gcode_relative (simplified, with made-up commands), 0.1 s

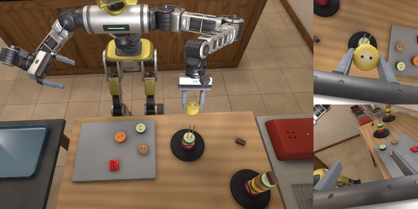R 356 -175 1124, 12 93 -34, 99 -14 -4, 110. L 493 318 1097, 51 -1 -86, -2 -100 0, 49. Camera 881 213 1732, -53 -3 -85, -2 100 -3

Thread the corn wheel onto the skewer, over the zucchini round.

T2 G91 G1 X11.0 Y0.1 Z-0.6 A0.0 B0.0 C0.0 S38.8
